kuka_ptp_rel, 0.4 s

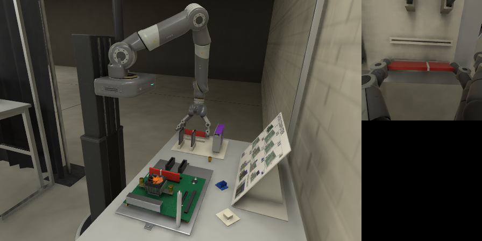R joints -23 57 24 116 -69 37 -95, 373 268 43, -1 -18 -98, -100 -1 2, 126, tips 0 -77 177, 30 110 168, 0 72 179, -30 111 168. Torso joints 955. Base. Camera 674 -950 566, -29 89 -34, 95 32 3

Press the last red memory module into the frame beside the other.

PTP_REL {A1 0.37, A2 -0.75, A3 0.45, A4 0.38, A5 0.40, A6 0.45, A7 -0.59}
GRIP(111.1)
SET_index({index_x 0.0, index_y -8.4, index_z 4.4})
SET_ring({ring_x 0.0, ring_y -7.8, ring_z 4.4})
